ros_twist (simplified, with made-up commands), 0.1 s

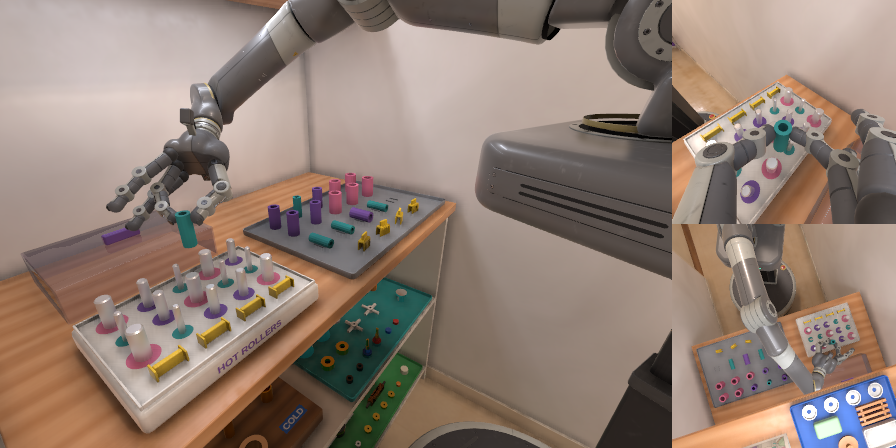R 479 474 175, -73 39 -56, 44 90 6, 16, tips 0 -23 175, 30 96 176, 0 17 177, -30 96 176. Base. Camera -97 494 392, 79 -44 -43, -49 -87 -2

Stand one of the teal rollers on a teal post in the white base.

twist: {linear: {x: -0.024, y: 0.081, z: -0.033}, angular: {x: 0.09, y: 0.15, z: -0.11}}
gripper: {position: 0.002}
thumb: {thumb_x: 0.000, thumb_y: 0.000, thumb_z: 0.000}
index: {index_x: 0.000, index_y: 0.000, index_z: 0.000}
middle: {middle_x: 0.000, middle_y: 0.000, middle_z: 0.000}
ring: {ring_x: 0.000, ring_y: 0.000, ring_z: 0.000}
cmd_vel: {linear: {x: 0.000, y: 0.000}, angular: {z: 0.00}}
